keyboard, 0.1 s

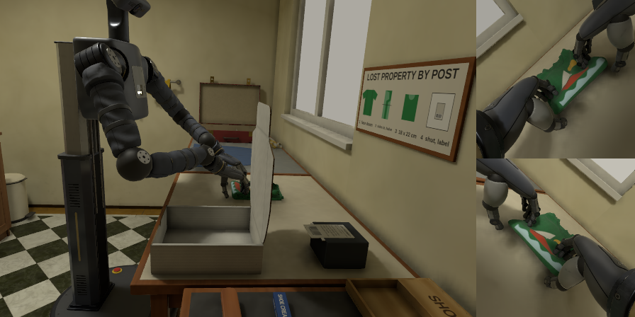R 6 420 1174, 15 97 17, 89 -21 40, 54, tips 15 12 125, 21 81 125, 4 81 125, -13 80 122, -28 83 109. L 0 420 1312, 18 97 -14, -94 21 27, 54, tips 15 -12 125, 21 -81 125, 4 -81 125, -12 -81 122, -28 -83 110. Base. Camera 442, 1 23 97, 100 -5 0

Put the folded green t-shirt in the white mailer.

R> x21 thumb 0 9 -2 index 0 -4 -1 middle 0 -3 -1 L> d1 x24 thumb 0 -8 -2 index 0 5 -1 middle 0 3 -1
